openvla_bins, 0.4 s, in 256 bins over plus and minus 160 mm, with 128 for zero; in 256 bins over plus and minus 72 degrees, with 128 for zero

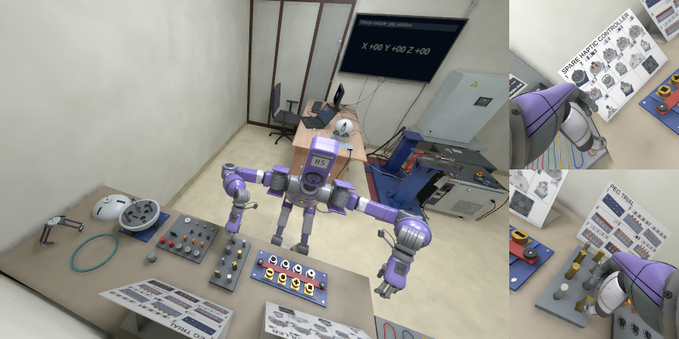R -103 348 969, -5 78 63, -39 56 -73, 33, tips 15 23 124, 23 71 125, 6 70 125, -10 40 66. L 495 451 724, -6 77 63, 47 -53 70, 50, tips 15 -14 124, 24 -80 125, 6 -79 125, -10 -40 66. Base. Camera 1000, 6 -77 -63

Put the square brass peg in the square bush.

123 125 131 128 125 126 87 128 128 128 128 128 128 128 128 128 128 128 128 149 122 115 129 116 119 134 128 128 128 128 128 128 128 128 128 128 128 128 128 128 128
